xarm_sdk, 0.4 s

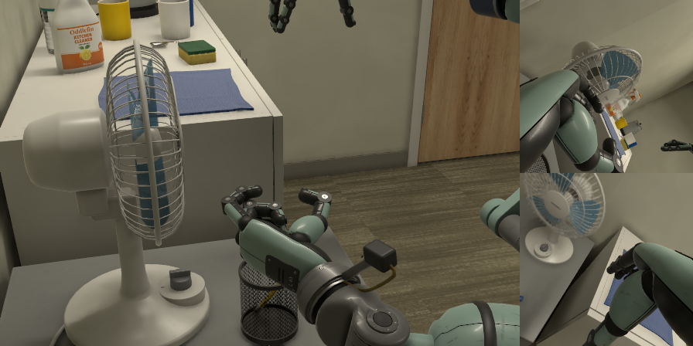R 464 -267 1024, 0 0 -100, 100 0 0, 96, tips 15 -12 123, 21 106 124, 4 106 125, -13 107 122. L 607 79 915, -34 -91 22, -94 34 -4, 25, tips 16 -19 106, 16 -74 108, 7 -44 74, -10 -40 66. Camera 761 696 1237, -18 -88 -43, -98 21 -2
right.set_servo_cartesian([464.2, -266.5, 1024.3, -179.9, 0.3, 90.0])
right.set_gripper_position(850)
right.move_thumb(14.9, -12.0, 123.1)
right.move_index(21.1, 105.6, 124.2)
right.move_middle(3.9, 106.3, 125.3)
right.move_ring(-12.6, 106.7, 121.6)
left.set_servo_cartesian([607.2, 79.2, 915.1, -10.4, -77.0, 80.2])
left.set_gripper_position(220)
left.move_thumb(16.2, -19.3, 106.5)
left.move_index(16.4, -74.3, 107.6)
left.move_middle(6.5, -43.9, 74.0)
left.move_ring(-9.7, -40.3, 65.8)

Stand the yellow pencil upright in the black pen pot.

right.set_servo_cartesian([464.5, -266.9, 1024.5, -179.9, 0.2, 90.0])
left.set_servo_cartesian([607.2, 95.0, 916.3, -10.4, -76.8, 80.0])
left.move_thumb(16.2, -19.1, 106.3)
left.move_index(16.3, -74.4, 107.6)
left.move_middle(6.5, -44.0, 73.6)
left.move_ring(-9.7, -40.3, 65.9)
